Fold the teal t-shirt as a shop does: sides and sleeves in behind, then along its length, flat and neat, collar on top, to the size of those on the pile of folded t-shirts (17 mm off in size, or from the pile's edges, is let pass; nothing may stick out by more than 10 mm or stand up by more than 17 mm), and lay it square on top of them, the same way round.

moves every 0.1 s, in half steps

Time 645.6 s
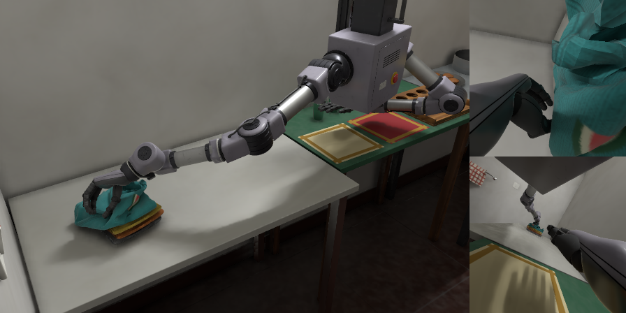C530 R603704655453580461425441470029t555604574i530643597m505654602r480644598l456622585e712675648 L399697502472572436595511470026t515473624i522433625m505432626r487432622l467431609e515652536

L502510500498502500500
L500508500500502500500
L500508500
L500506500498502500500
L500508500498502500500
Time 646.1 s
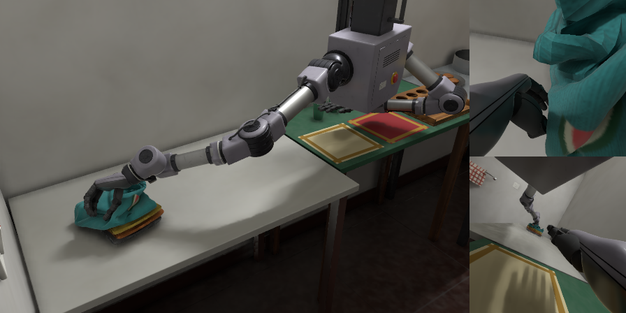C530 R603704655453580461425441470029t555604574i530643597m505654602r480644598l456622585e712675648 L399699502470571436594510468026t515473624i522433625m505432626r487432622l467431609e515654536

L500508500
L500506500500502500500
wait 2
Li500500501
hold
Lt501501501
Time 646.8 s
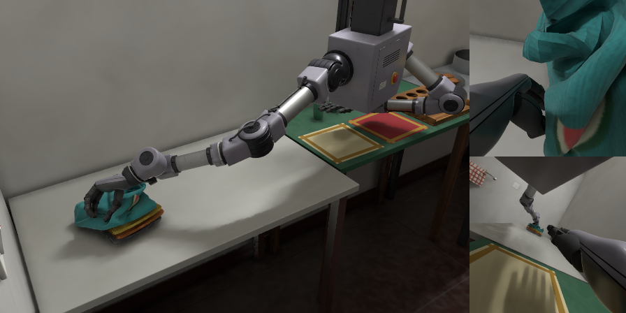C530 R603704655453580461425441470029t555604574i530643597m505654602r480644598l456622585e712675648 L399700502470571436594510467026t515474625i522433626m505432626r487432622l467431609e515655537

hold
Li500499500
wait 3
Lt501496500i500504500m500504500r500504500l501503500
L502504500t500494500i499506500m500506500r501506500l501505500
L502504500500500502500t500493500i499506500m500506500l501505500
Lt501493499i499507499m500506499r501506500l501505500
L502504500502500504500t501493499i499508499m500506499r501506500l501505500
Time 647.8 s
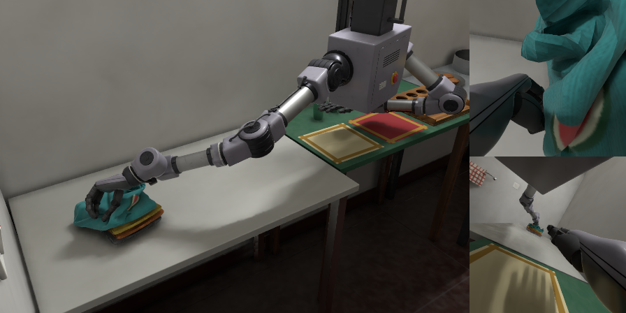C530 R603704655453580461425441470029t555604574i530643597m505654602r480644598l456622585e712675648 L399700502469570436594511467014t514468625i522438626m505439626r488439622l469437609e516655536

L502504500502500504500t501494499i499507499m500506499r501506499l501506500
L502504500502500504500i499507499m500505500r501506499l501506500
L502504502500500504500t501496500i499507499m500504500r501506500l501506500
L502504502500500504500t500496500i499507499m500504500l501506500
Lt500496500i499507499m500505500r500505500l501506500
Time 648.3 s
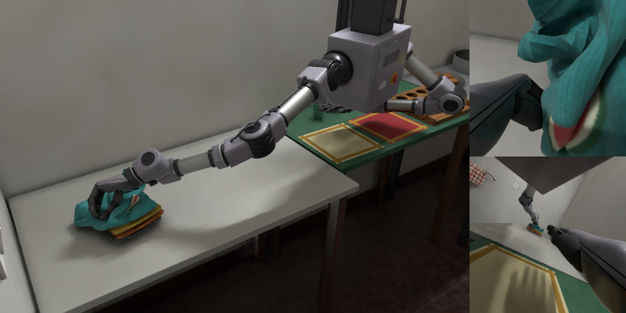C530 R603704655453579461425441470029t555604574i530643597m505654602r480644598l456622585e712675648 L399700502466570437593515467002t515462625i521444626m505447625r489448622l471446610e517655535

L504504500t500495500i500503499r500505500l501506500
L504504500t501495500m500505500
Lt501494500i500501499
Lt501494499
Lt502484493i499511496m500505497
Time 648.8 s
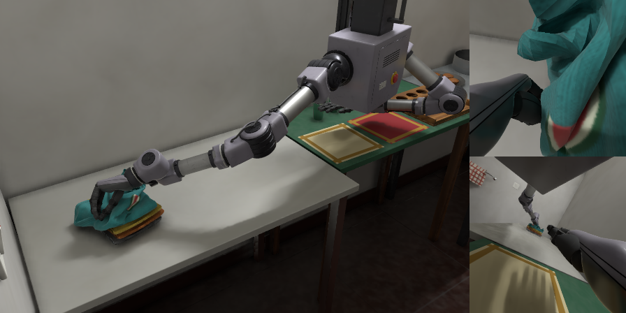C530 R603704655453579461425441470029t555604574i530643597m505654602r480644598l456622585e712675648 L399700502466570437593515467000t515458625i521444626m505450626r489453622l472452610e517654535

Lt504470485i498520493m500510495
Lt506461476i498525488m500514492
Lt506464478
hold
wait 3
L502500500502498500500
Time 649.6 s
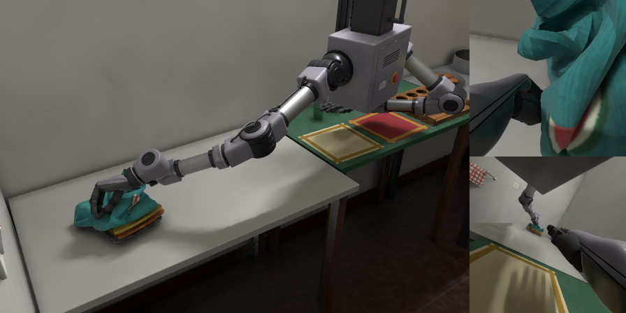C530 R603704655453579461425441470029t555604574i530643597m505654602r480644598l456622585e712675648 L399700502466570437593515467000t514452623i521447626m505451626r489453622l472452610e517654535

L502496500
L500494502500496498500
L500490502500494498500
L498486504502494498500
L498486502502494498500
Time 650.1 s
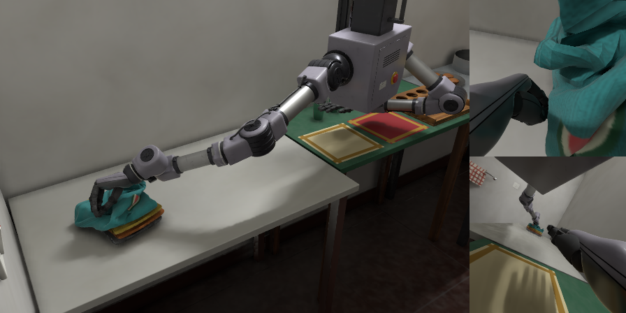C530 R603704655453580461425441470029t555604574i530643597m505654602r480644598l456622585e712675648 L399698503470571436595515471000t514452623i521447626m505451626r489453622l472452610e516653535

L498486502502494498500
L498488504502492498500
L498486504504492498500
L498488504504492500500t502496499i499506498m500501498r500496500l499496500
L500488502504492500500t502497498i500505498
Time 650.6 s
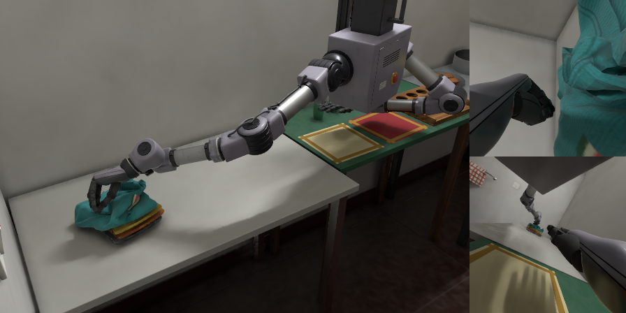C530 R603704655453580461425441470029t555604574i530643597m505654602r480644598l456622585e712675648 L399694504475573437597514478000t514453624i521446626m505450626r489451622l471450610e515652536

L500490504504492498500t501498499i500505499m500500499
L500490504504494498500t501494497i499507498m500502499
L500492504504494500500t501493497
L500492502504494500500t500501499i500503499m500499500
L500494502i500502499
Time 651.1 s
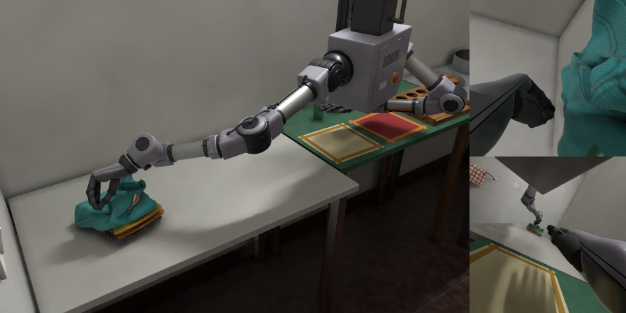C530 R603704655453580461425441470029t555604574i530643597m505654602r480644598l456622585e712675648 L399692505479576438598514484000t515456623i521447626m505449626r489449622l471448610e514651537

L500496502502498500500t500500499i500502499m500499500
L502498502500498500500t500498499m500501500
L502500500m500501500
hold
L498500500t500498500m500499500
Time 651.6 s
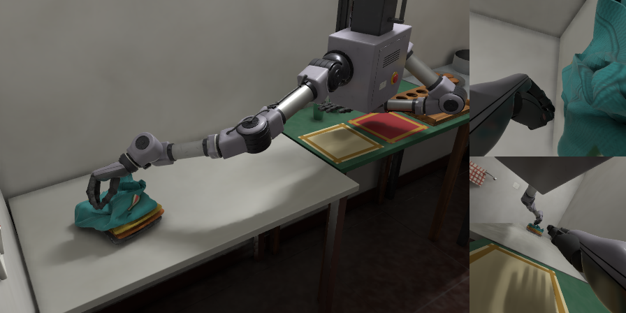C530 R603704655453580461425441470029t555604574i530643597m505654602r480644598l456622585e712675648 L399692505480576438598514485000t514456623i521447626m505449626r489449622l471448610e514651536

L498496500504498500500t500506501i500495501m500493501r499493501l499493501
L498492500506494502500t499521502i502478503m500480503r498482501l497485501
L498486498508490501500t500530501i502475501m500471502r498478500l495475500
L496488498510490501500i502480499m500479500r498479499l496481499
L496486500512490503500m500489497
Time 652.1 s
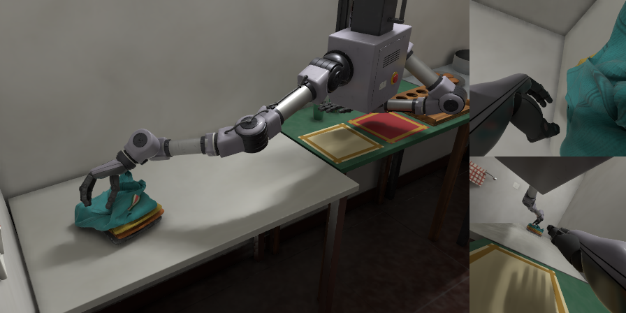C530 R603704655453580461425441470029t555604574i530643597m505654602r480644598l456622585e712675648 L398690505483580442598516493048t514484624i523422627m505422628r487424622l466424610e512652539

L496486502512488503500i500496498l499495499
L496484500512486503500t500501500
L496486500514486503500r500499500
L494488502516484505500
L496488500516484507500t501499500i500501500m500501500
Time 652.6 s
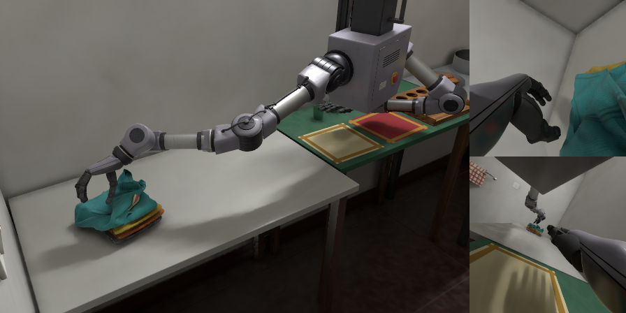C530 R603704655453580461425441470029t555604574i530643597m505654602r480644598l456622585e712675648 L397686505487586452598519508052t514487624i524420625m505420625r486421622l465420609e509653543

L494488500516484507500
L496488500516484507500
L494492504516484507500
L496492500514484507500
L496492500514486507500
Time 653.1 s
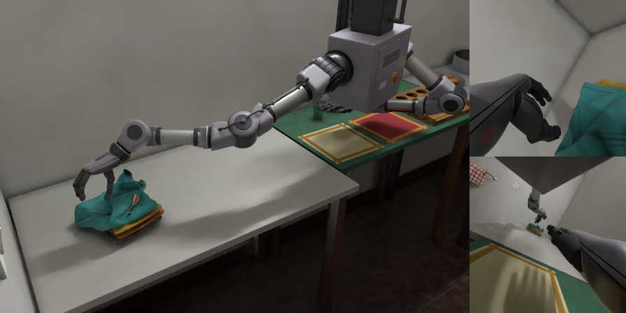C530 R603704655453580461425441470029t555604574i530643597m505654602r480644598l456622585e712675648 L396684506487592463594523524050t515486624i523421626m505421625r486420622l465420609e505653547

L496494502512486505500
L496494502510488505500
L496496504510490503500
L498496500506494504500
hold
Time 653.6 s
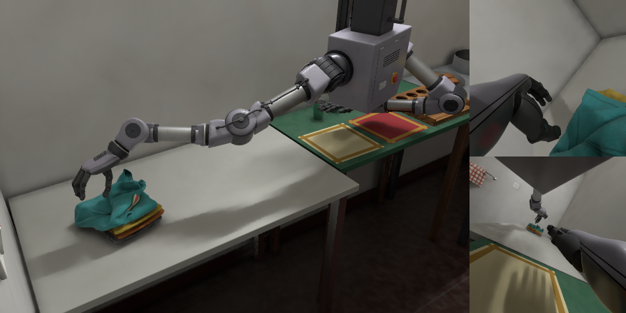C530 R603704655453580461425441470029t555604574i530643597m505654602r480644598l456622585e712675648 L396683507486594469591524534050t515486624i523421626m505421625r486420622l465420609e503652551

hold
hold
hold
Lt500503501i500496501m500498500r500501500
L500500500t500510501i501488501m500491501r501515494l501506500
Lt500519500i502480500m500482501r503534476l505525492
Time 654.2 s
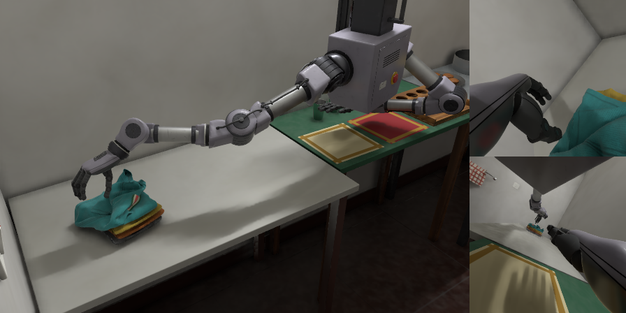C530 R603704655453580461425441470029t555604574i530643597m505654602r480644598l456622585e712675648 L396683507486594469591524534063t515492625i524412627m505415626r487430618l466424609e503652550

Lt500522498i502480498m500477500r502536457l508541472
Li501489499m500482499r501523456l506534457
Lt500509498i501493498l502515461
Li500497499l500501480
Lt500501500r500500495l500500494
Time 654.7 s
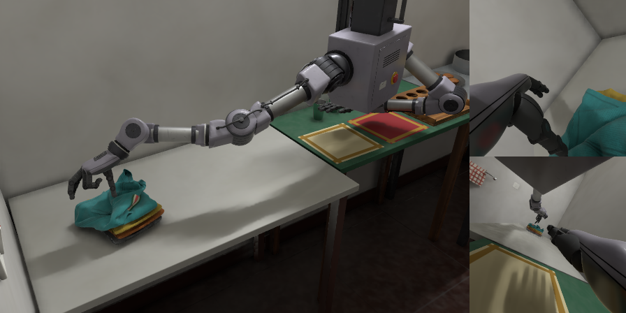C530 R603704655453580461425441470029t555604574i530643597m505654602r480644598l456622585e712675648 L396683507486594469591524534096t515512623i526395624m505394626r489461570l473463562e503652550

Lr500499496l500500497
Lt500492501i499506501m500502499
L500500500504498502500t500489501i499510501m500506499
L500502498508494503500t500489501i499512501m500509500
L500502496510492505500t500491500i499511500m500510500
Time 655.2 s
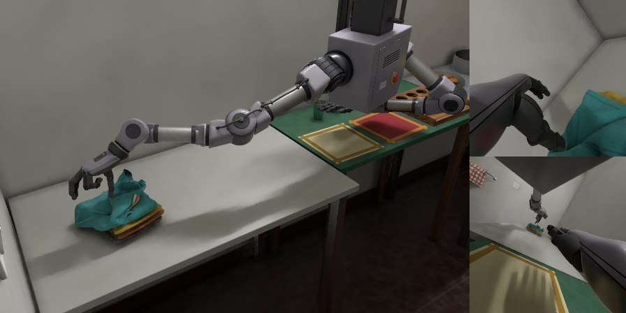C530 R603704655453580461425441470029t555604574i530643597m505654602r480644598l456622585e712675648 L396683507486595472589524537082t515501624i525406625m505401625r489460566l473463560e503652550

L500502498512492505500t500490500i499510500m500510500
L502502498512492505500t500489500i499510500m500511500
L502502496512490505500t500489500i499510500m500511500
L500504496512490507500t500489500i499511500m500511500
L500504498514490507500t500489500i499511500m500511500
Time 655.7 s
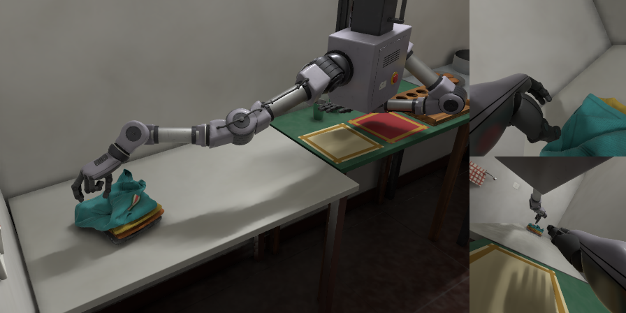C530 R603704655453580461425441470029t555604574i530643597m505654602r480644598l456622585e712675648 L395684506482597482585525547049t515485624i523423625m505418625r489460566l473463560e503651550

L502506496514490507500t500490500i499511500m500511500
L502506496514490507500t500491500i499511500m500511500
L502506496516488507500t500491500i500505500m500511500
L500506496516488507500t500497500i500504500m500504500
L500506496517488509500t500497500m500505500
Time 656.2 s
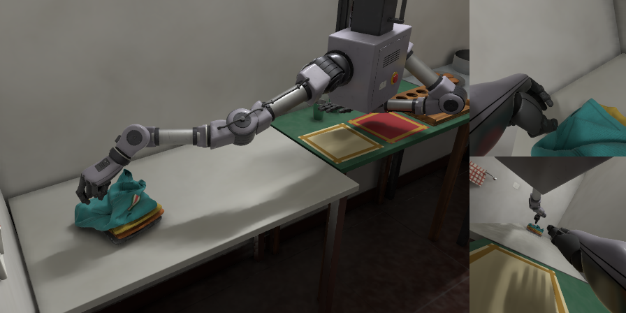C530 R603704655453580461425441470029t555604574i530643597m505654602r480644598l456622585e712675648 L395686506477597494578522559025t515473624i522434626m505432625r489460566l473463560e504651548

L502508496517488509500t500496499i500504499m500502499r500500499
L504508496517488509500t500501500i500501500m500500501
L502508496519488509500t500499500m500501500
L500508496519488509500t501490498i500505499m500505499r500500499l500499499
L500510496516488507500t500501500i500499500m500501500l500500499
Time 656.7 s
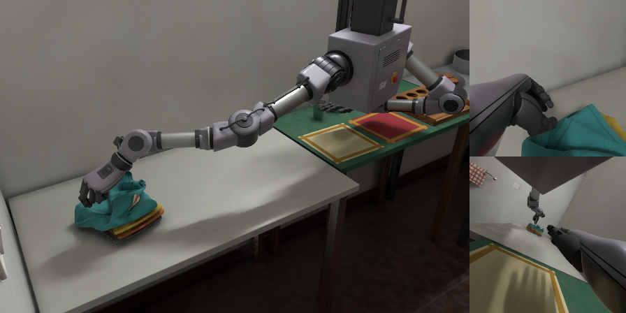C530 R603704655453580461425441470029t555604574i530643597m505654602r480644598l456622585e712675648 L396688505469595506569518570014t516467623i522438625m505437624r489460565l473462559e506651545

L502510496514490507500t500501500r500500501l500499500
L502510496512490507500i500497501m500498501l500500501
L502510496511490507500i500499500
L500510498511492507500
L500512498511492507500
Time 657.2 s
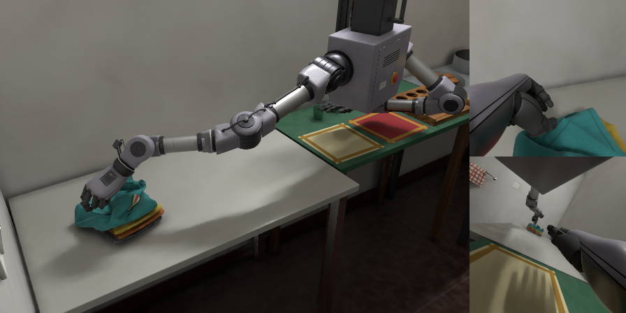C530 R603704655453580461425441470029t555604574i530643597m505654602r480644598l456622585e712675648 L396690505462592513562514577020t515471624i522436625m505435625r489460566l473462560e508651543

L502512496511492507500
L502512496512492507500
L502512496511492507500
L500512498510494505500
L500512498510494505500
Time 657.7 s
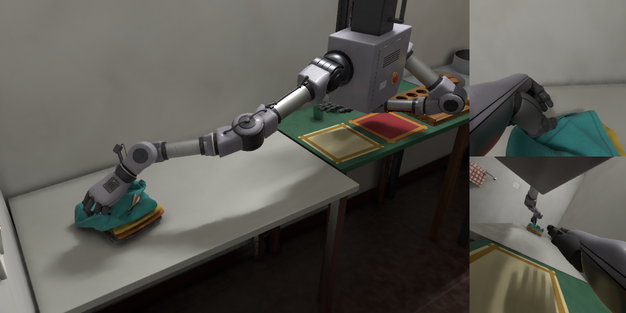C530 R603704655453580461425441470029t555604574i530643597m505654602r480644598l456622585e712675648 L396693504456588519556510583020t515471624i522435625m505435625r489460566l473462560e509652541

L500510498510494505500
L502512496508494505500
L502512496506494506500
L500510498506494506500
L500508498506494504500
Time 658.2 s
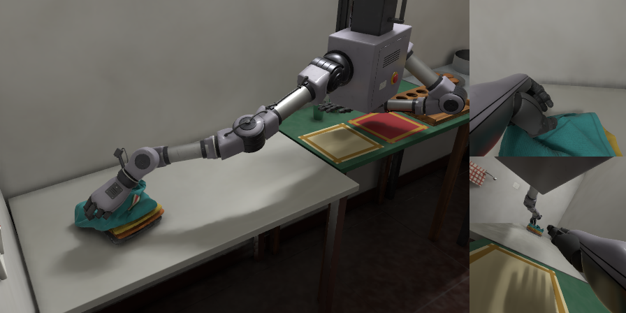C530 R603704655453580461425441470029t555604574i530643597m505654602r480644598l456622585e712675648 L395696503451584523551506586020t515471624i522435625m505435625r489460566l473462560e510653541

L500506498506496504500
hold
hold
hold
L498502500
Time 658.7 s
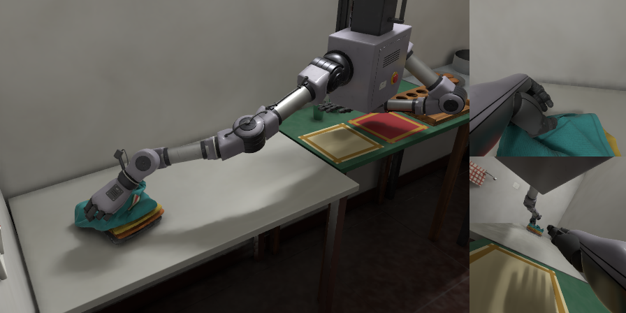C530 R603704655453580461425441470029t555604574i530643597m505654602r480644598l456622585e712675648 L395697503449583524549505587020t515471624i522435625m505435625r489460566l473462560e510653541

L498506500
L500508498
L500508498
L500508498502500500500
L498510498
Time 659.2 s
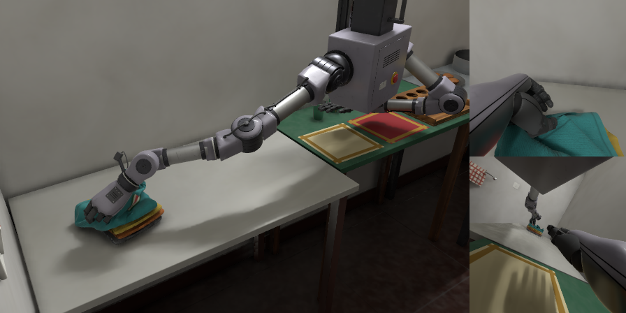C530 R603704655453580461425441470029t555604574i530643597m505654602r480644598l456622585e712675648 L395699503449583525550504587020t515471624i522435625m505435625r489460566l473462560e509655544

L498508498
L500508498500498498500
L500508498
L500506498
L500504500502500500500
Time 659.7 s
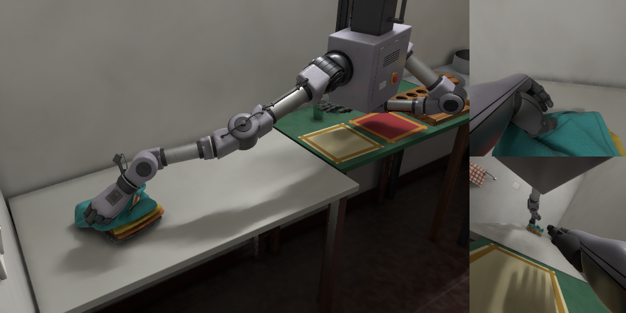C530 R603704655453580461425441470029t555604574i530643597m505654602r480644598l456622585e712675648 L395700502450583525549504587021t516471624i522435625m505435625r489460566l473462560e506655548

Lt499500501
L500504500500500500500
hold
Lt499499500
hold
hold
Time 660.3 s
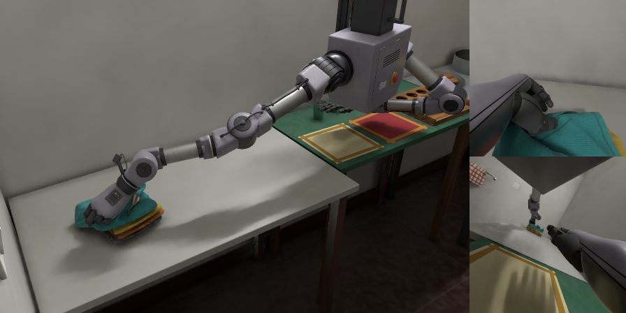C530 R603704655453580461425441470029t555604574i530643597m505654602r480644598l456622585e712675648 L395700502450583525549503587021t516472625i522435625m505435625r489460566l473462560e505654549

L502502504t499495499i500502500m500503500
L502502506496500500500t499493499i500504500m500505500
L505502508490500499500i500504500m500505500
L503500508484500497500i500504500m500506500
L503500510480498493500t499497500i500504500m500506500
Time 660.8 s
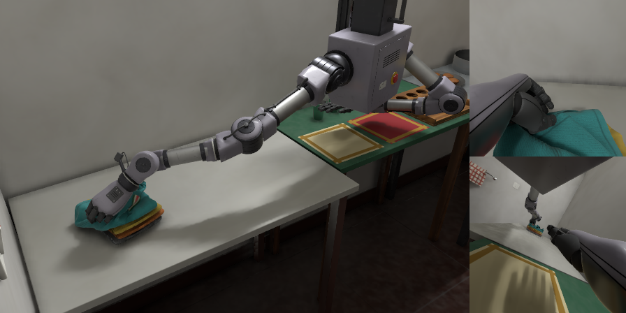C530 R603704655453580461425441470029t555604574i530643597m505654602r480644598l456622585e712675648 L395700503451585518549510587009t516465624i522440625m505442626r489460566l473462560e509656545

L501500510478498493500t499497500i500505500m500506500
L503500510478498493500t499497500i500505500m500506499
L503502508482498493500t500497500i500505500m500506499
L502502504t499497501i500505500m500506500
Lt499497501i500505500m500506500
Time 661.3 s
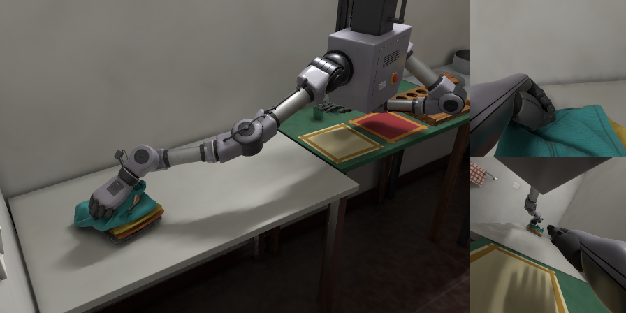C530 R603704655453580461425441470029t555604574i530643597m505654602r480644598l456622585e712675648 L396699504455589505548519585000t516461625i521447626m505448627r489460566l473462560e509659546

L502502500498500500500t499496500i500505499m500506499
L502504502t500493500i500505499
Lt500493499
Lt501490496i500506498m500507496l500500499
Lt503474488i499516494m500514492r500500497l500500497
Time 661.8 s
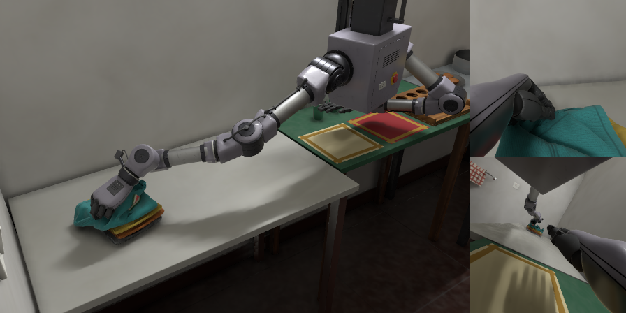C530 R603704655453579461425441470029t555604574i530643597m505654602r480644598l456622585e712675648 L396699504455589504548520585000t515457625i521448626m505452626r489460566l473462559e509659545

Lt506461478i498523489m500520487
Lt507459476i498525488m500519488r500500497
Lm500517488r500500497l500500498
Lt507462477r500500497l500500498
Lr500500497l500500498
Lr500500497l500500498
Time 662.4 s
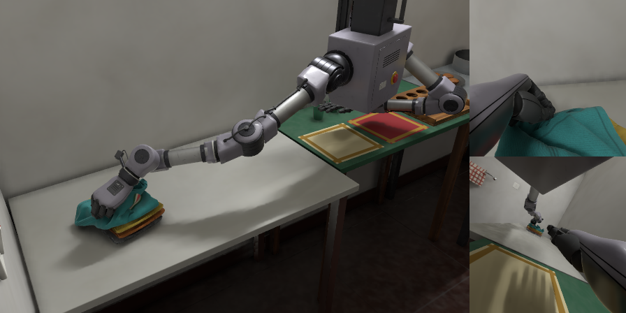C530 R603704655453579461425441470029t555604574i530643597m505654602r480644598l456622585e712675648 L396699504455589504548520585000t514454624i521448626m505455625r489460560l473462555e510659545

Lr500499497l500499498
Ll500499498
Lr500499498l500499498
Lr500499498l500499498
Lr500499499
Lr500498499l500499499
Lt507462477l500499499
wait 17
L500500502
L500498502
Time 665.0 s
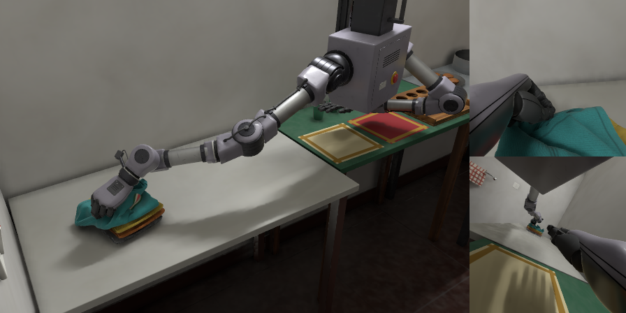C530 R603704655453580461425441470029t555604574i530643597m505654602r480644598l456622585e712675648 L396699504456589504548520585000t514454624i521449626m505455625r488457556l472460551e510659545

L500494502
L500492500
L500492500
L500490500
L500490500
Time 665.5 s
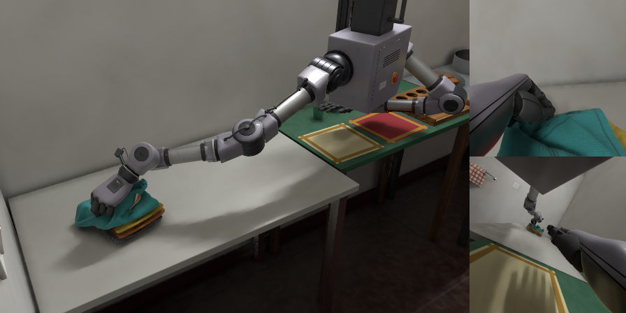C530 R603704655453580461425441470029t555604574i530643597m505654602r480644598l456622585e712675648 L396697505455589504548520585000t514454624i521449626m505455625r488457556l472460551e510658544

L500490498
L500494500
hold
hold
Lt500503500i500500499m500494501r500502503l500501503
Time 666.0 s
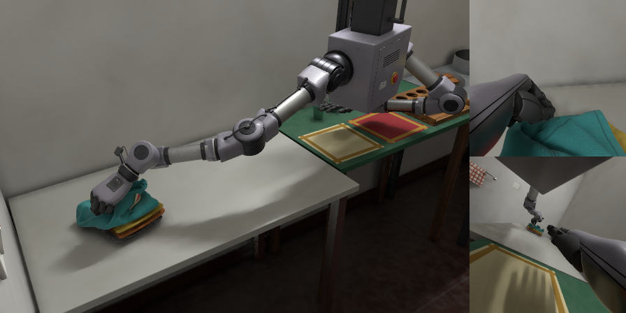C530 R603704655453580461425441470029t555604574i530643597m505654602r480644598l456622585e712675648 L396696505455589504548520585000t514454624i521448626m505455625r488457556l472460551e510657543

Lt500504500i500499500r500502506l501502505
Lr500502507l501502506
Lt499498498i500504499m500498500
Li500504499m500499501r500500501l500500501
hold
L500498500t500498499i500503499m500498501r500500499l500500499
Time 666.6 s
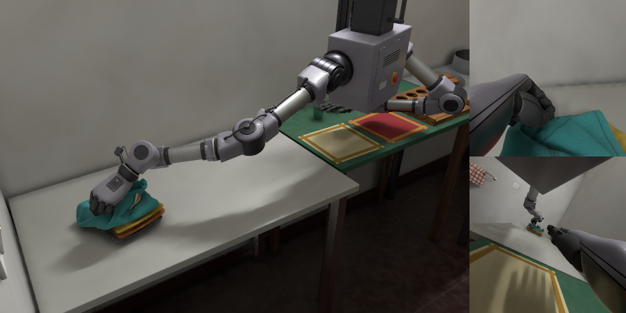C530 R603704655453580461425441470029t555604574i530643597m505654602r480644598l456622585e712675648 L396696505455589504548520585000t515457623i521447626m505452625r489459562l473462557e510657543

L498494502498502498500t499504500i500497500m500492501r500500501l500500501
L498490504494506496500t499515501i501487501m500484502r500501503l500500502
L497488508494508496500t499520501i502483500m500483502r500501504l500501503
L497488508492508497500m500485500
L497486508492508497500
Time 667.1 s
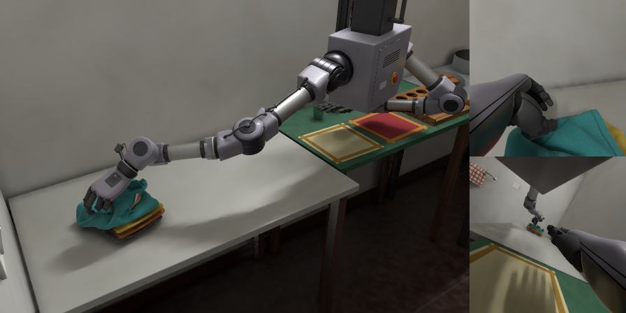C530 R603704655453580461425441470029t555604574i530643597m505654602r480644598l456622585e712675648 L395694506458591502553523581029t514476624i522431626m505432626r489460566l473463559e510656543

L497486510492508497500i500498499m500496499
L497486510492510497500t501500500
L497486508492510497500
L495486510490510497500m500501500
L495488510490510495500t500499500i500501500
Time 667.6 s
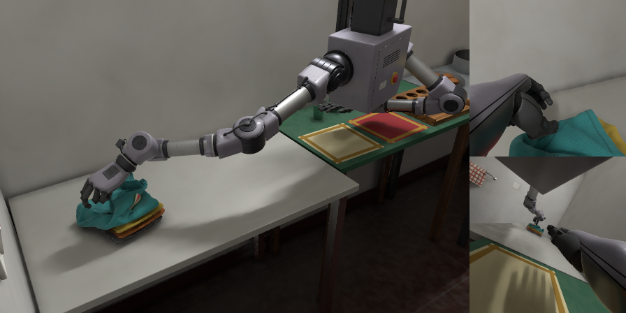C530 R603704655453580461425441470029t555604574i530643597m505654602r480644598l456622585e712675648 L394690509461592498561528574031t515476624i523430625m505430625r489460566l473463559e510654542

L495492512490512495500
L495492512490512495500
L495494512488512495500
L495496512486514495500
L495498514484516493500
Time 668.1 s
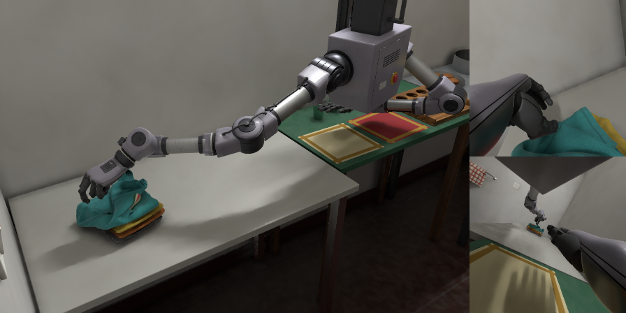C530 R603704655453580461425441470029t555604574i530643597m505654602r480644598l456622585e712675648 L393689511465593491570532563030t515476624i522431625m505431625r489460566l473463559e510655543

L493498514483518491500
L493498514481518491500
L493498514482518493500
L493500514481518491500
L493500514481518491500
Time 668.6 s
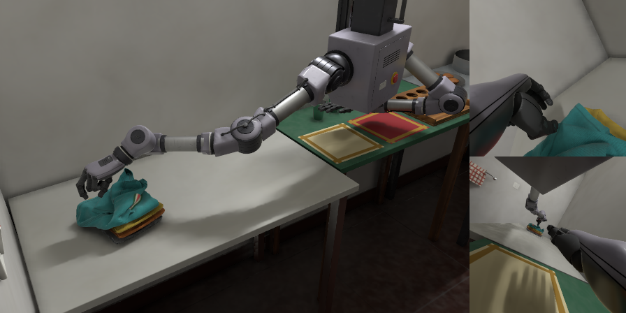C530 R603704655453580461425441470029t555604574i530643597m505654602r480644598l456622585e712675648 L392688515470594481582535545030t515476624i522431625m505431625r489460566l473463559e508656546

L493500516481518491500
L493500514481518491500
L495500514481518491500
L493500514481518491500
L493500514479520491500
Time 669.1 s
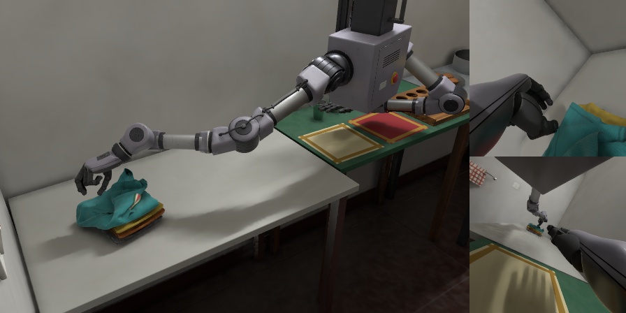C530 R603704655453580461425441470029t555604574i530643597m505654602r480644598l456622585e712675648 L390688518474592470591534525030t515476624i522431625m505431625r489460566l473463559e506658549

L493500514481518491500
L495500512481518491500
L495500510482518493500
L495502510482520493500
L493502511482522493500
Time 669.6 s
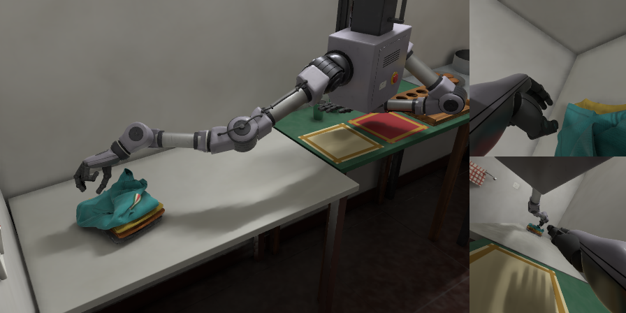C530 R603704655453580461425441470029t555604574i530643597m505654602r480644598l456622585e712675648 L389688521474587459595530503030t515476624i522431625m505431625r489460566l473463559e505659552

L493504511482522493500
L493506511484520495500
L493510509484520495500
L492510507484520495500
L492510507484520495500
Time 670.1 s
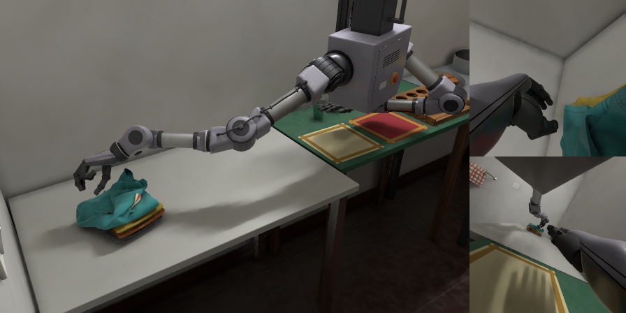C530 R603704655453580461425441470029t555604574i530643597m505654602r480644598l456622585e712675648 L386690523470582451595524481030t515476624i522431625m505431625r489460566l473463559e504660554

L492510507484520495500
L494512506484518495500
L496512504484518495500
L496512504486518495500
L496510502486518495500
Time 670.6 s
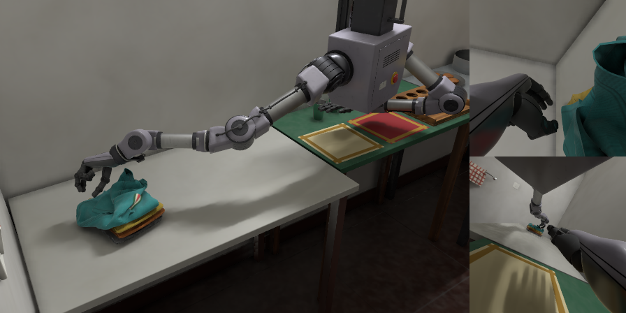C530 R603704655453580461425441470029t555604574i530643597m505654602r480644598l456622585e712675648 L385693524464576445591515462030t515476624i522431625m505431625r489460566l473463559e503660556

L498510502488516495500
L500510502488516495500
L500512500490514497500
L502512500490512499500
L502512500492510499500
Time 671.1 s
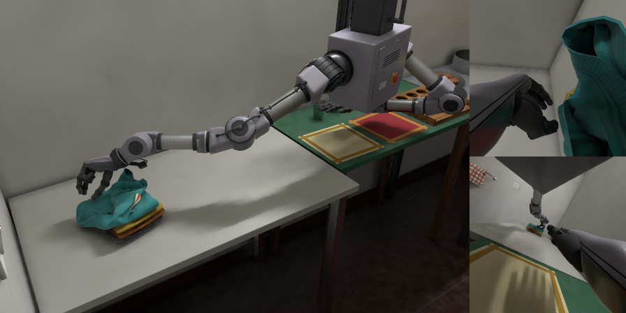C530 R603704655453580461425441470029t555604574i530643597m505654602r480644598l456622585e712675648 L385696524459571442586508449030t515476624i522431625m505431625r489460566l473463559e503660556

L502512500492510499500
L500510500492510499500
L500510500494510498500
L500506500
hold
